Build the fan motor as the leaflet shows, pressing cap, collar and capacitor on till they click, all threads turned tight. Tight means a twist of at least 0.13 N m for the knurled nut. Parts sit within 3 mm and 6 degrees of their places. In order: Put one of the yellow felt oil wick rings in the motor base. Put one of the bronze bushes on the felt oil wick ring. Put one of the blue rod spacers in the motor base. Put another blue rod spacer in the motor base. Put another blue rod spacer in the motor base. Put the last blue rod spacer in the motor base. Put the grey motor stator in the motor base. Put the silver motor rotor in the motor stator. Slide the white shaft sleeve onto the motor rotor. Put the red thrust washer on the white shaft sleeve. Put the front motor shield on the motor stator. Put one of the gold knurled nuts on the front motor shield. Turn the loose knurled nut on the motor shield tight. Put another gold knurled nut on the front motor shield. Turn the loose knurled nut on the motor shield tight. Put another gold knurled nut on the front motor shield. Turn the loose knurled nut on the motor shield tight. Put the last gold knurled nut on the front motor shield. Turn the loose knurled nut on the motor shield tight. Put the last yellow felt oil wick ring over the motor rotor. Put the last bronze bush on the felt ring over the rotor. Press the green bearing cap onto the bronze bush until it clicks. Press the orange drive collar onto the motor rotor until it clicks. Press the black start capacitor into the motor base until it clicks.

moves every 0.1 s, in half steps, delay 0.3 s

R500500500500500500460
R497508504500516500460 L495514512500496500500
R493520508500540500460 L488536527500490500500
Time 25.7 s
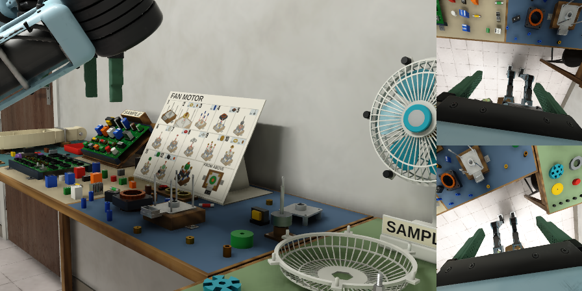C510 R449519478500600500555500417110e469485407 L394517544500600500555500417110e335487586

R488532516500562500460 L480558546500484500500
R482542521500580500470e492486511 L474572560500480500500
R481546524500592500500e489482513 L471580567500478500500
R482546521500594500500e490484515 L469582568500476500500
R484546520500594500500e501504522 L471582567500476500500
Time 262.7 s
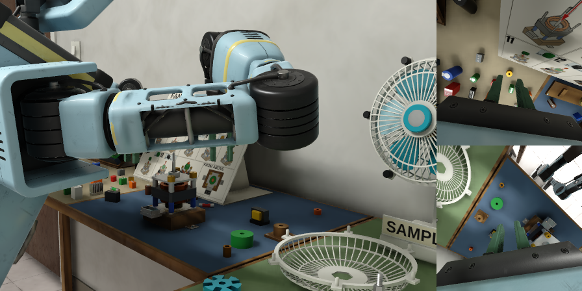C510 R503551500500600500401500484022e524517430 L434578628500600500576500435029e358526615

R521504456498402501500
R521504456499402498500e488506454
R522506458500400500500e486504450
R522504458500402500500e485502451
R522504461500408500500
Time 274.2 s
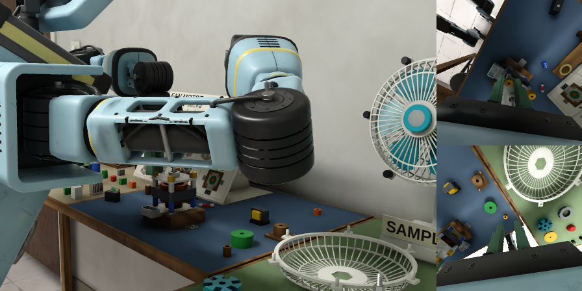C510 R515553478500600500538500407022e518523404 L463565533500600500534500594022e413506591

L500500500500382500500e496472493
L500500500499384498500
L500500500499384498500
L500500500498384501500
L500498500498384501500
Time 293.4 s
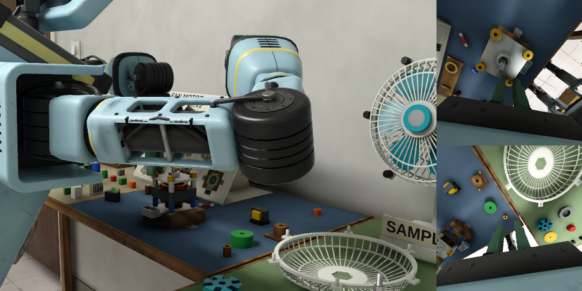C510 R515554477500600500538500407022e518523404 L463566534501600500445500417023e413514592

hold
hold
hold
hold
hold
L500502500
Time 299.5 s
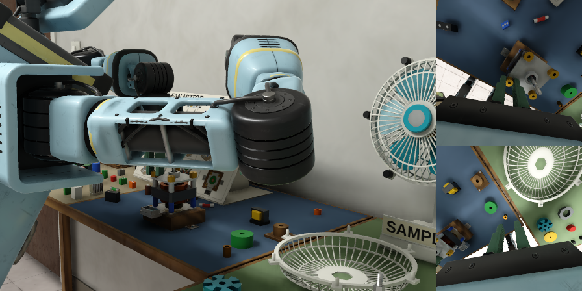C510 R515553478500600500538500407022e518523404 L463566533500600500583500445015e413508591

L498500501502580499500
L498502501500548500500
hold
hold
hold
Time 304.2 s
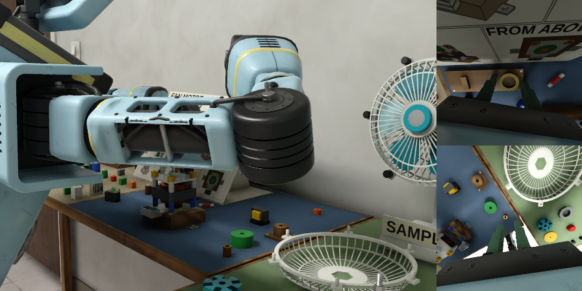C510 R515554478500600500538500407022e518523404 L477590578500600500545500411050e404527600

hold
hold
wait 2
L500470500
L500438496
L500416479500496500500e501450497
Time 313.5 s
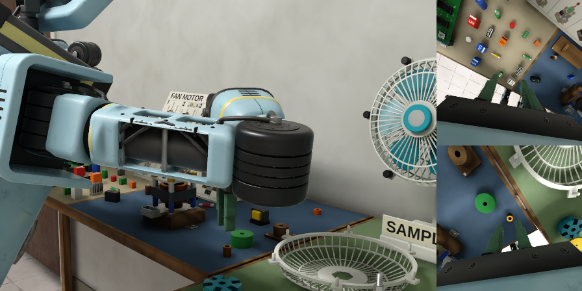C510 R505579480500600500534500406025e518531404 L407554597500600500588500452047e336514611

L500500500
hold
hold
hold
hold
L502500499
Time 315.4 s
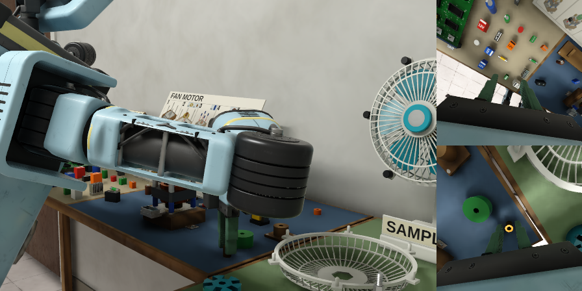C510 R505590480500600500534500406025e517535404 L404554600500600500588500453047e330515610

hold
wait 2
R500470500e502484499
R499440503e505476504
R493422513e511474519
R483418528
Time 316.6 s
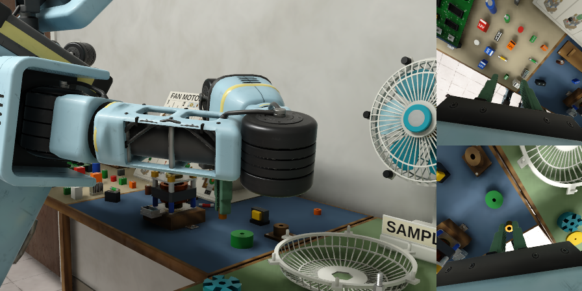C510 R502571486500600500534500406015e521529413 L404554600500600500588500453047e330515610

R452448582e500442598
R450448583e490436597
R453452583e482444595 Le500502500
R452458586e475460596
R452470582e471474592
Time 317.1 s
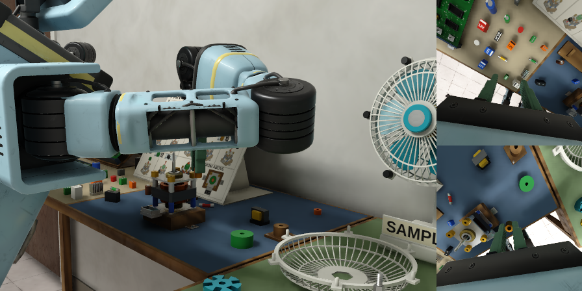C510 R489557509500600499534499406015e525519443 L404553600500600500588500453047e330515610

R461486565e476486568
R473502547e482498546
R489506525e490500524
R497504506
hold
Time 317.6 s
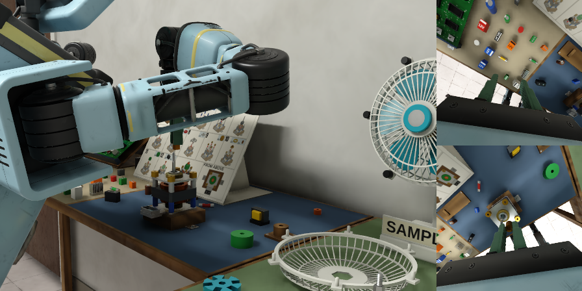C510 R476547530500600499534499406015e518509467 L404554600500600500588500453047e330515610

hold
hold
R502506499
R503512498500502500500
R503516498
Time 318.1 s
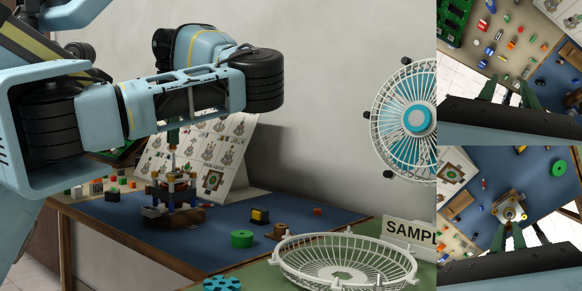C510 R475548533500600500534500406015e517509470 L404554600500600500588500453047e330515610

R502518499
R500522500
R500526500
R500522500
R500516500
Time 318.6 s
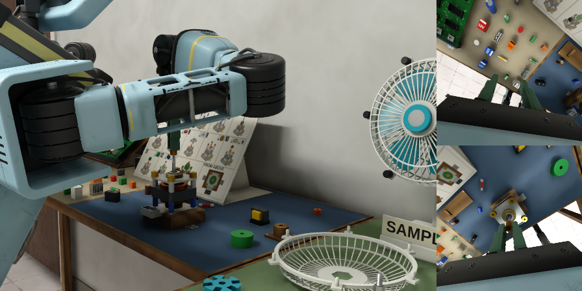C510 R475552533500600500533500406015e517511470 L404554600500600500588500453047e330515610

R500508500
R500504500
hold
hold
R500510500
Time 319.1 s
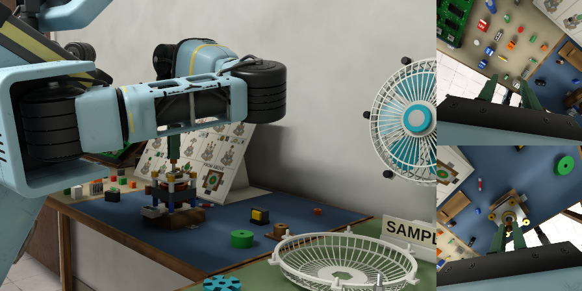C510 R475556533500600500533500406015e518513470 L404554600500600500588500453047e330515610

R502520499
R502522499
R500516500
R500508500
hold
hold
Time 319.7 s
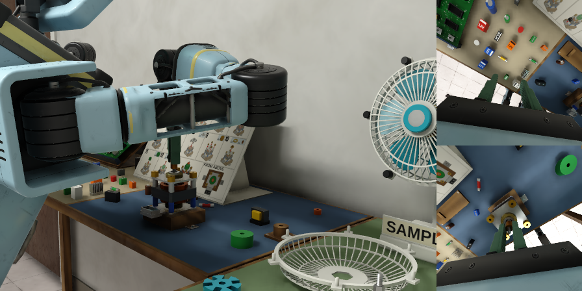C510 R475560533500600500533500406015e518515469 L404554600500600500588500453047e330515610

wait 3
R500500500
R500506500
R500510500
hold
hold
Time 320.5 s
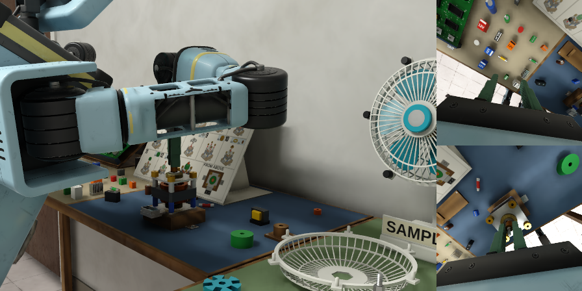C510 R475561533500600500533500406015e518516469 L404554600500600500588500453047e330515610

R500500500
R500494500
R500492500
hold
hold
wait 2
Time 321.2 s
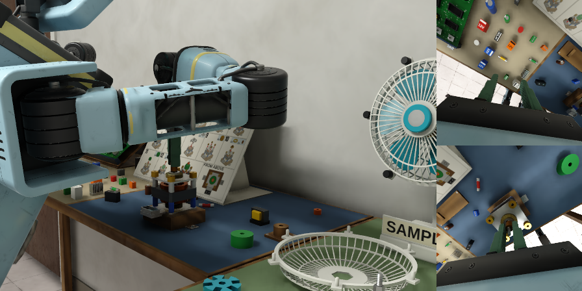C510 R475561533500600500533500406015e518516470 L404554600500600500588500453047e330515610

hold
R501502502500498500500
R501506502
R500512500
hold
R502506499
hold
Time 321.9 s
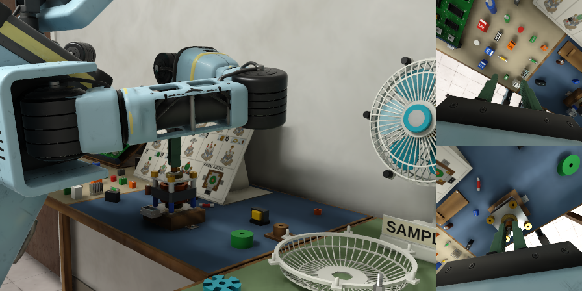C510 R475561533500600500534500406015e518516470 L404554600500600500588500453047e330515610

hold
R500498500
R500492500
R500492500
hold
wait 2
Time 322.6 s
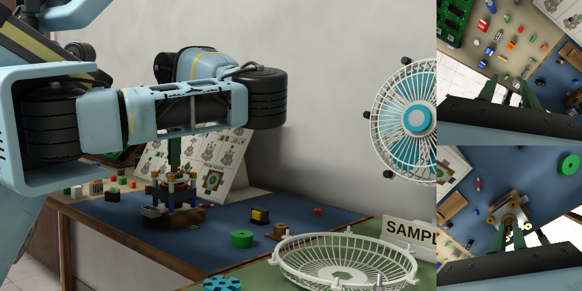C510 R475561533500600500534500406015e518516470 L404554600500600500588500453047e330515610

hold
R502500499500502500500
R503502498
R502508499
R500512500
R500510500
hold
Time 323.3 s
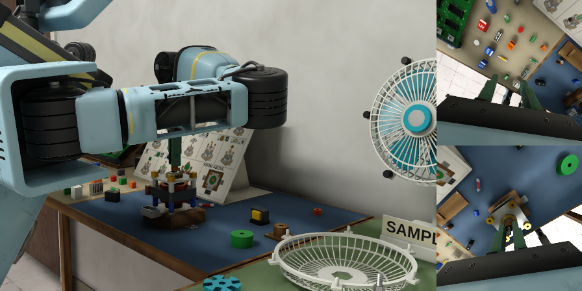C510 R476561533500600500533500406015e518516469 L404554600500600500588500453047e330515610

hold
R500500500
R500494500
R500492500
hold
hold
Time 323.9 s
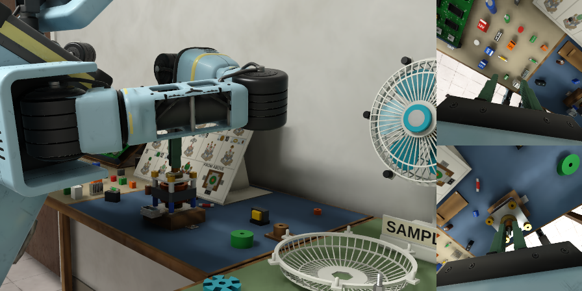C510 R476561533500600500533500406015e518517469 L404554600500600500588500453047e330515610

hold
hold
R498500501
R497502502
R498506501
R500512500
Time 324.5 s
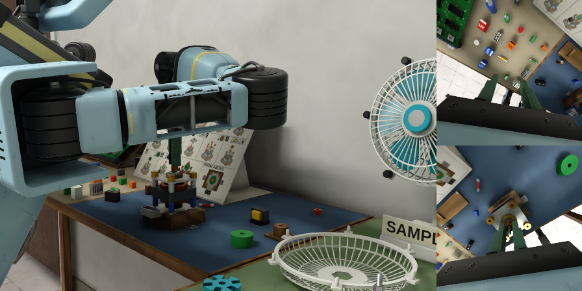C510 R476560533500600500533500406015e518516469 L404554600500600500588500453047e330515610

R500510500
hold
hold
R500498500
R500492500
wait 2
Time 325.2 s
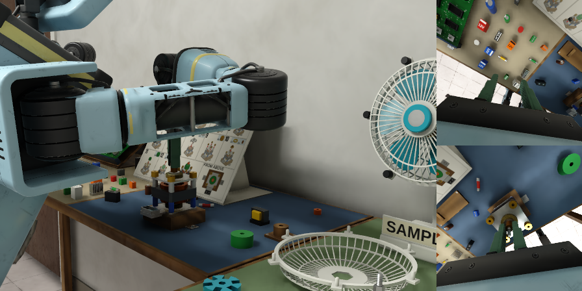C510 R475561533500600500533500406015e518517470 L404554600500600500588500453047e330515610

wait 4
R499502498
R499508498
R502512499e501498497
R500508500
hold
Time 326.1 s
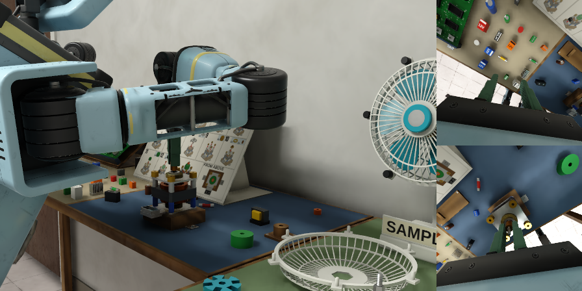C510 R475561533500600500533500406015e518516470 L404554600500600500588500453047e330515610

hold
R500498500
R500492500
hold
hold
hold
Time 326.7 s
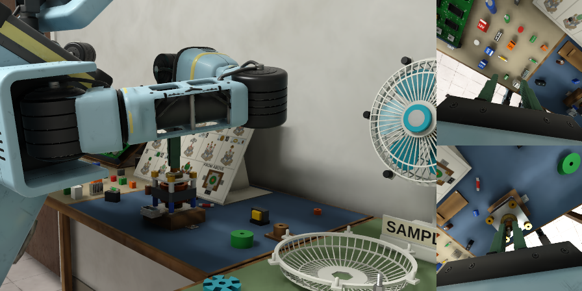C510 R475561533500600500533500406015e518516469 L404554600500600500588500453047e330515610

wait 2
R502500499
R503502498
R502508499
R500512500500498500500
R500508500
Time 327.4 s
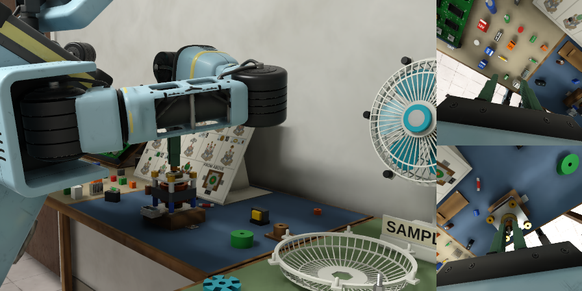C510 R475560533500600500533500406015e518515469 L404554600500600500588500453047e330515610

hold
hold
R501500502
R501494502
R500492500
hold
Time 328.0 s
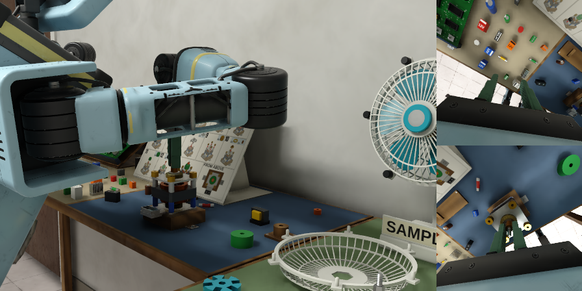C510 R475562533500600500534500406015e518516469 L404554600500600500588500453047e330515610

hold
hold
hold
R500500500500502500500
R498500501
R498506501
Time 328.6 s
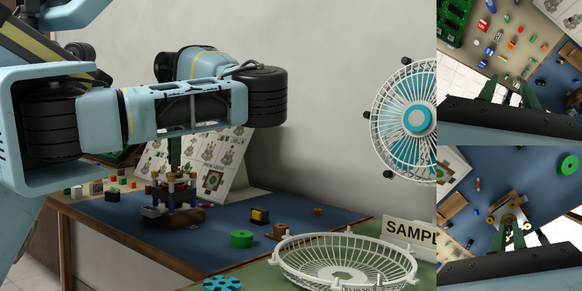C510 R476561533500600500534500406015e518516469 L404554600500600500588500453047e330515610

R498512501
R500510500
hold
hold
R502510499500524500500
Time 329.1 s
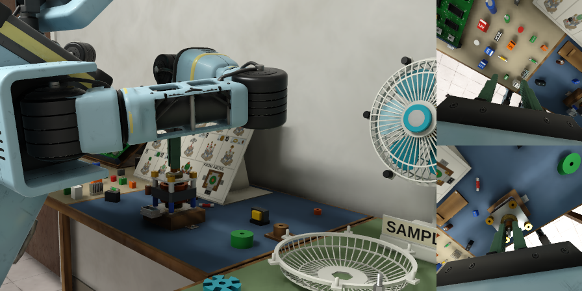C510 R475562533500600500533500406015e518516469 L404554600500600500588500453047e330515610

R502516499502550499500
R502522499502568499500
R502526499500582500500
R502524499498592501500e500500500
R500514500500590500500
R500514500500560500500
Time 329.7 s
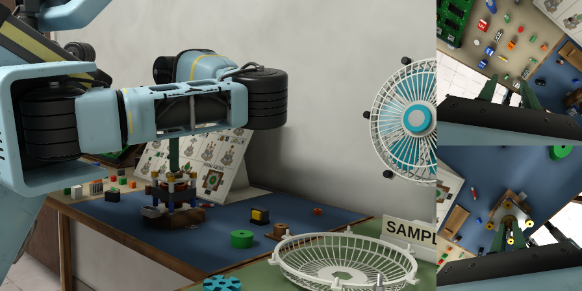C510 R475563533500600501503501400015e518517469 L404554600500600500588500453047e330515610

hold
hold
hold
R498506501
R498500501500502500510
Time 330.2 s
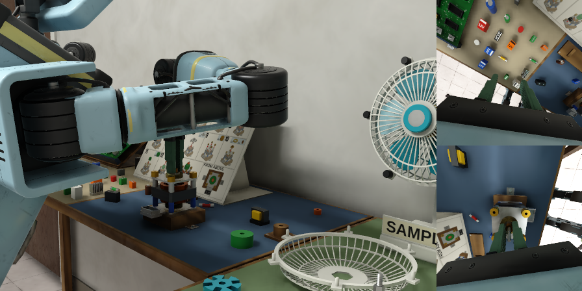C510 R476564533500600500447500415015e518516469 L404554600500600500588500453047e330515610

R498500501500502500508
R498500501500500500500
hold
hold
hold
hold
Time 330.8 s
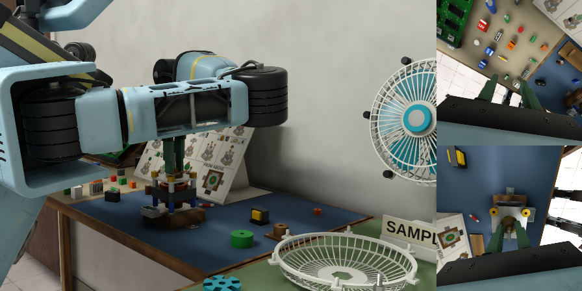C510 R475564533500600500446500416024e518516469 L404554600500600500588500453047e330515610

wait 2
R500468500
R502438499
R503426496
R507432492500500500533
R524460477500502500500
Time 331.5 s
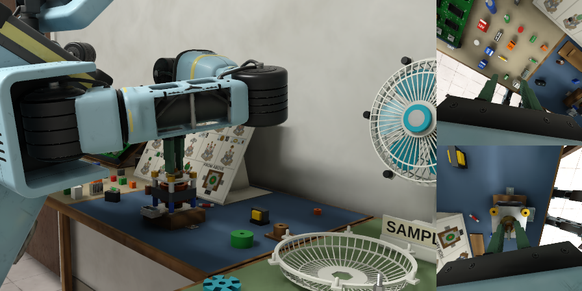C510 R475562533500600500446500416022e518514469 L404554600500600500588500453047e330515610

R543496458500506500500e518500446
R554528445500506500500e526516426
R560548439500506500500
R564560437498506501500
R565562436498506501500
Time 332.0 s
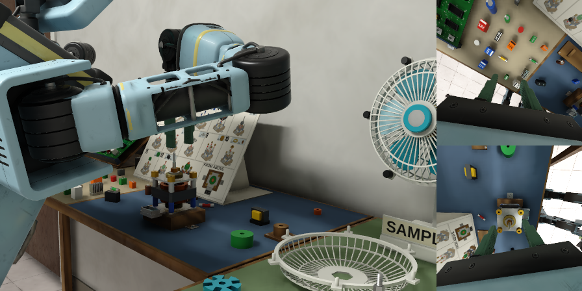C510 R480549528500600500444500417055e520509463 L404554600500600500588500453047e330516610

R566562434500508500500
R566562434500508500500
R566562434500506500500e495526413
R562558438500506500500
R550546450500506500500
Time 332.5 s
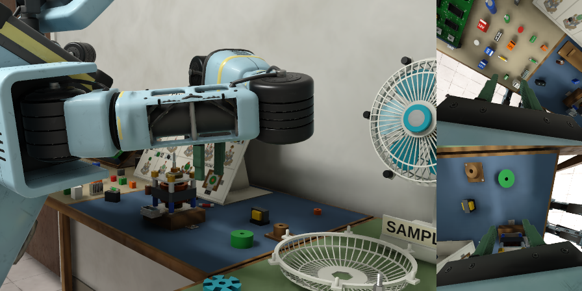C510 R498564511500600500439500420055e525519439 L404554600500600500588500453047e330516610

R535532464
R518516483
R504504495
hold
hold
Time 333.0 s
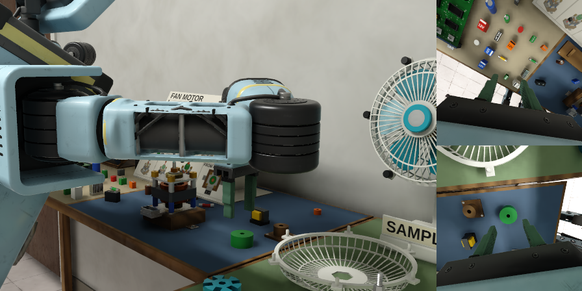C510 R512578496499600500436500424055e523525419 L404554600500600500588500453047e330516610

hold
R501516502
R503534501
R502546499
R500548500
R500540500
